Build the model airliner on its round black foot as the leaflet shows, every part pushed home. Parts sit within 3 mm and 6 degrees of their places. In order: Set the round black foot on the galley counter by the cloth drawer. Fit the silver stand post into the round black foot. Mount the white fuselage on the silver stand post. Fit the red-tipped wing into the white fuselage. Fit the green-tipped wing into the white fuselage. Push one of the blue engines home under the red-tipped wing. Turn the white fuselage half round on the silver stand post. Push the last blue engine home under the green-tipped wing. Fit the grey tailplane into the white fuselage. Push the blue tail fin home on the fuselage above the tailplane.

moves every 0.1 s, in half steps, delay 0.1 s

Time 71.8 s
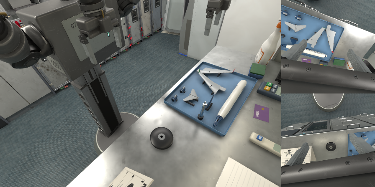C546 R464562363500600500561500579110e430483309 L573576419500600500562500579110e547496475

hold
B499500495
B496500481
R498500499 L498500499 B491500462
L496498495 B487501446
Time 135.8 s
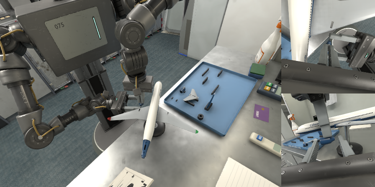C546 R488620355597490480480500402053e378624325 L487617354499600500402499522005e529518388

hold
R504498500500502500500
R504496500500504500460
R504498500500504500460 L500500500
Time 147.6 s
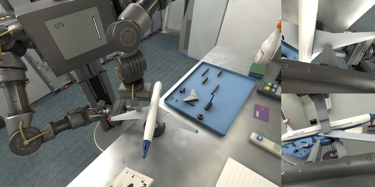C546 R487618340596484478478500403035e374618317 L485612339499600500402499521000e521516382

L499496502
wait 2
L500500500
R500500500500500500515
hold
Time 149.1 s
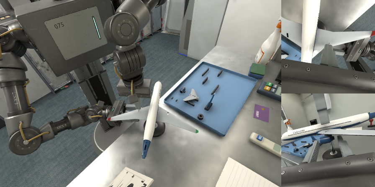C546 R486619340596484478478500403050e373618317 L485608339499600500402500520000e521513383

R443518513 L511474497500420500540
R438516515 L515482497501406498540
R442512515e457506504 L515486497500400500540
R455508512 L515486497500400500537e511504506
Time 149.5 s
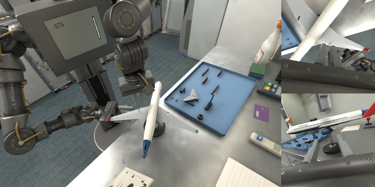C546 R475623343596484478478500403050e365620319 L488602338500600500406500466021e522512385

R469506506 L517488498500400500500e503490508
R484504505 L515488497500402500500e503488508
R492502503 L515488497500400500500e501490507
L515490497500402500500e502492505
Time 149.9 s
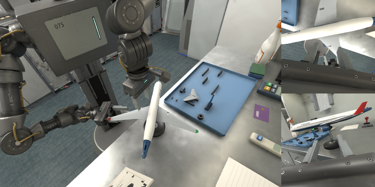C546 R469624344596484478478500403050e360620319 L490600338500600500447500416050e523511386

L517498498500402500500e505500503
L517504498500400500500e508506502
L515510497500400500500e504506500
L515510497500400500500e506508501
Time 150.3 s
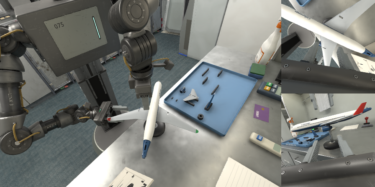C546 R469624344596484478477500403050e359620319 L493600337500600500501500400050e525511387

L515512497500400500500e511514501
L514512499500400500500e507512499
L515512497498400499500e506506501
L514510499498406499500e506508501
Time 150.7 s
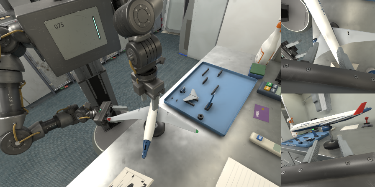C546 R469624344596484478478500403050e359620319 L496602336500600500568500427050e526513387

L514510499500414500500
L510508498500434500500e507514499
L508506497500454500500e500498500
L503504499500474500500
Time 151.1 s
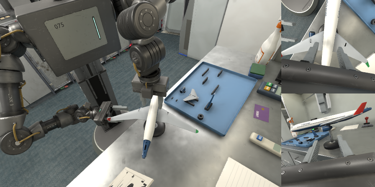C546 R469624344596484478478500403050e359620319 L499604336500600500594499467050e527515387

Le496490503
hold
L502498501
L500500500500500500500
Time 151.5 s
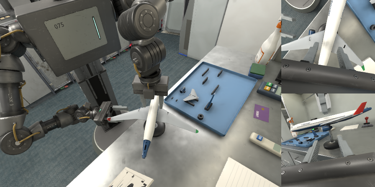C546 R469624344596484478478500403050e359620319 L499604336501600500598499478050e527514387

hold
L500508500
L500516500
L500526500
L498532499
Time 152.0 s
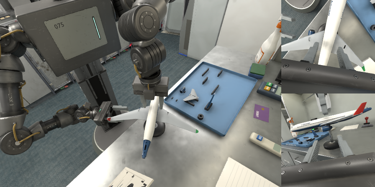C546 R469624344596484478478500403050e359620319 L499605336501600500598499478050e527515387

L498530499
L497524501
L500512500
hold
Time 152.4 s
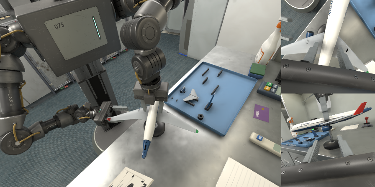C546 R469624344596484478477500403050e359620319 L499611336501600500598499478050e527519386

L500500500
L500500500502500501460
L500500500502500501460
L500500500500500500460
L500500500500500500460
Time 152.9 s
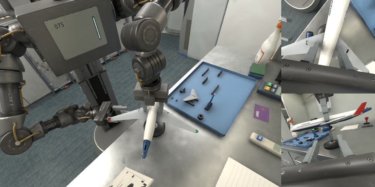C546 R469624344596484478478500403050e359620319 L499612336500600500598500478050e527519385

L499500502500500500466
hold
hold
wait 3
L500496500500506500500
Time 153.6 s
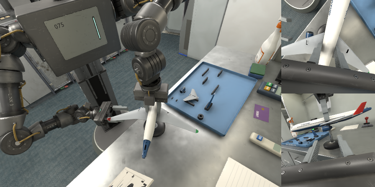C546 R469624344596484478478500403050e359620319 L499612336500600500598500478033e527519385

L500494500500512500500
L500492500500522500500
L500488500500530500500
L497488501499538502500
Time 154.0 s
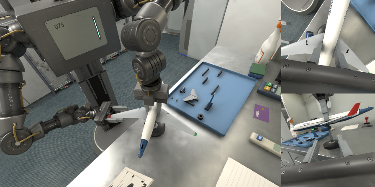C546 R470624344596484478478500403050e359620319 L499612336500600500595500469033e527519385

L497488501499542502500e494480503
L499492502500544500500
L500492500500544500500
L500494500498544499500
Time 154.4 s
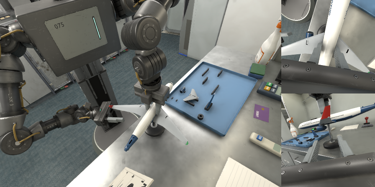C546 R470624344596484478478500403050e359620319 L499611336500600500585501447033e526516386

L500494500498544499500
L499494502500544500500
L499494502500544500500
L499494502500544500500
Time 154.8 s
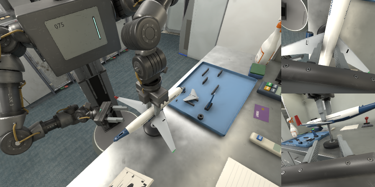C546 R470624344596484478478500403050e359620319 L499611336500600500562500422033e525515386

L499494502500544500500
L499494502500544500500e488482501
L499494502500544500500
L499494502500544500500
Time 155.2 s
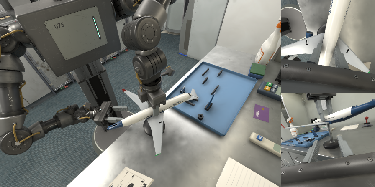C546 R470624344596484478478500403050e359620319 L499611336500600500537500407033e524513386

L497492501500544500500
L499494502500542500500
L499494502500542500500
L499494502500544500500
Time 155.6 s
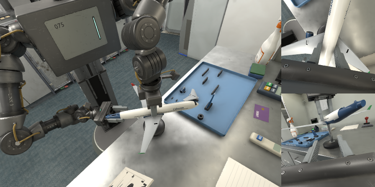C546 R470624344596484478478500403050e359620319 L499611336500600500508500400033e523511386

L500494500498544499500
L500494500498544499500
L499494502500544500500
L497494501500544500500e488484501
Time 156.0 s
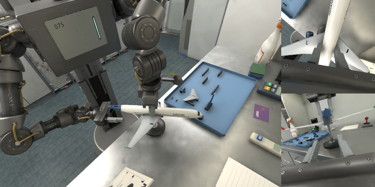C546 R469624344596484478478500403050e359620319 L499611335500600500482500402033e522510386

L499494502500544500500
L499494502500544500500e499496502
L499492502500542500500
L500494500500542500500
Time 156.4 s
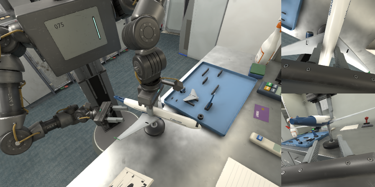C546 R469624344596484478478500403050e359620319 L499611336500600500451500413033e520508386

L500494500500544500500
L499494502500544500500
L497492501500544500500e504500502
L497494501500544500500e510508503
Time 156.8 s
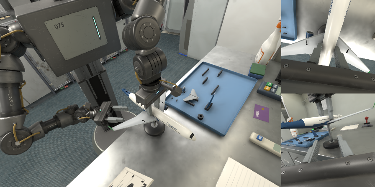C546 R470624344596484478478500403050e359620319 L499611335500600500428500430033e520508386

L499494502500544500500
L501496503500544500500
L499494502500544500500
L497494501500544500500
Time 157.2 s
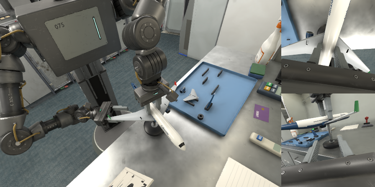C546 R470624344596484478478500403050e359620319 L499611336500600501411500455033e521509386

L497492501498544499500e505502503
L499494502498544499500
L501494503500544500500
L502494501500544500500
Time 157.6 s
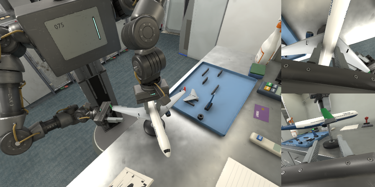C546 R469624344596484478478500403050e359621319 L499611336500600500401500483033e521509386

L497494501500542500500
L497496501500538500500e502500501
L499498502500532500500e509508500
L500500500500524500500
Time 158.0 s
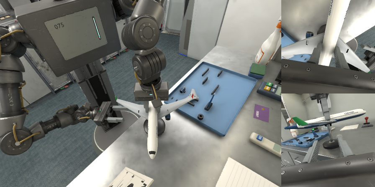C546 R469624344596484478477500403050e359620319 L499611336500600500401500510033e520508386

L500500500500518500500
L499500502
L496500503
L496502503
